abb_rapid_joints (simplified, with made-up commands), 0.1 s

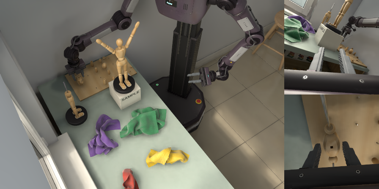R joints 17 16 29 60 -34 -81 -59, 480 -472 821, 0 0 -100, -87 50 0, 45. L joints -21 38 -65 65 56 66 -108, 192 150 841, 64 -76 12, -72 -54 43, 30. Torso joints 864. Base. Camera 1277 420 2207, -51 -28 -82, -47 88 -2
T_ROB_R: MoveAbsJ [17.2,16.0,29.2,60.1,-34.1,-81.4,-58.9], v10, fine, tool0;
T_ROB_R: g_MoveTo 44.8;
T_ROB_L: MoveAbsJ [-21.4,38.3,-64.6,65.5,56.0,66.4,-108.5], v10, fine, tool0;
T_ROB_L: g_MoveTo 29.9;
Set_torso [863.6];
Set_base [0.0,0.0,0.0];

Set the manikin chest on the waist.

T_ROB_R: MoveAbsJ [17.4,17.1,27.1,56.7,-32.6,-78.1,-59.1], v150, fine, tool0;
Set_base [0.0,0.1,0.0];
